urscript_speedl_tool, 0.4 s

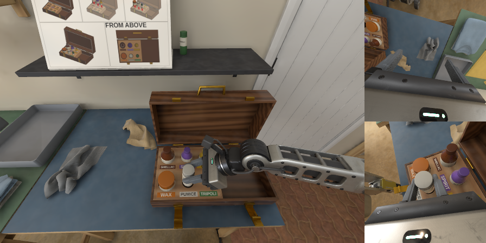R 19 436 202, -73 67 10, 12 -1 99, 38. L -385 177 170, 0 100 0, -100 0 -2, 110. Base. Head 0 45. Camera 559, 0 71 71, 100 0 0

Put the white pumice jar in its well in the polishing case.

speedl(in_tool([-0.016, 0.001, 0.012, 0.02, 0.00, 0.00]), a=5) # right
rq_move(177) # right
speedl(in_tool([0.000, 0.000, 0.000, 0.00, 0.00, 0.00]), a=5) # left
rq_move(0) # left
set_base([0.000, 0.000, 0.000])
set_head([0.00, 0.00])
